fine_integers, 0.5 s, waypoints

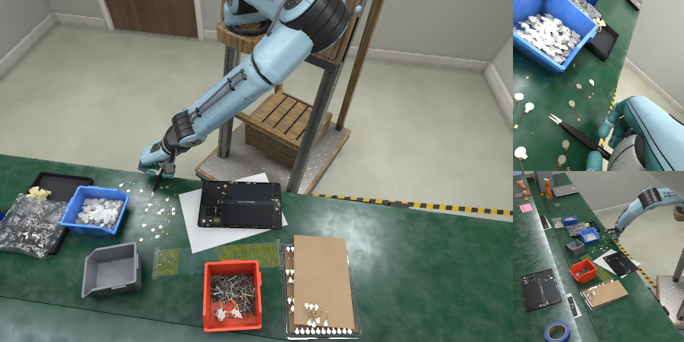R 720 -33 2, 0 0 -100, 45 -89 0, 10, tips 18 29 107, 18 65 108, 6 44 74, -10 40 65, -21 39 59. Camera 1018 480 765, -51 -30 -80, -56 83 4
71963,-3255,202,30541,7263,-48,981,1781,2931,10681,1760,6453,10804,648,4371,7385,-969,4014,6512,-2127,3932,5880

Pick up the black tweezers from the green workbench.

71297,-3648,4588,30540,7260,-46,972,1784,2934,10681,1760,6444,10796,646,4389,7433,-966,4002,6517,-2098,3944,5924
